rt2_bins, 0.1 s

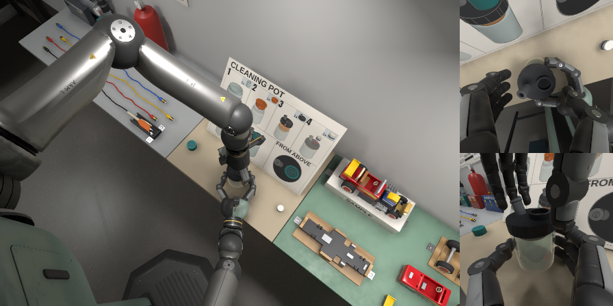R 525 195 41, 63 77 -11, 78 -63 0, 62, tips 0 -43 145, 23 36 146, 0 36 146, -23 36 146. L 526 205 107, 0 0 -100, -9 -100 0, 89, tips 0 54 145, 23 -50 147, 0 -53 147, -23 -50 146. Camera 346 -81 999, 20 35 -92, 84 -54 -3

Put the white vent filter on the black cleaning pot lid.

0 128 128 128 128 128 128 161 128 128 128 128 128 128 128 128 128 128 128 128 127 130 138 128 128 128 70 128 128 128 128 128 128 128 129 128 128 128 128
